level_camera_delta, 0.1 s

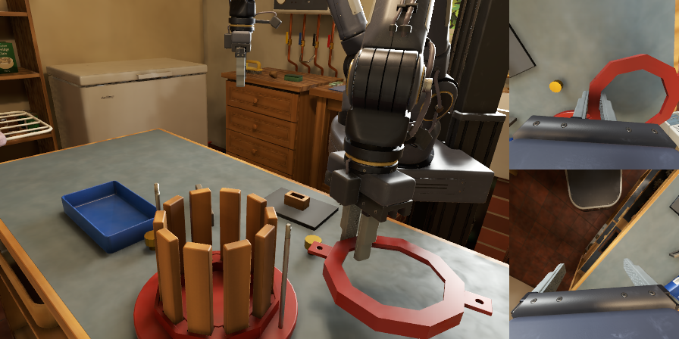R -31 158 991, 0 100 0, -1 0 -100, 110. L 147 287 412, -1 100 1, 42 1 -91, 20. Base. Camera 1180, 1 40 92, 100 -3 0

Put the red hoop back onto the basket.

R500500500500500500500 L485447501499500500490 B500500500
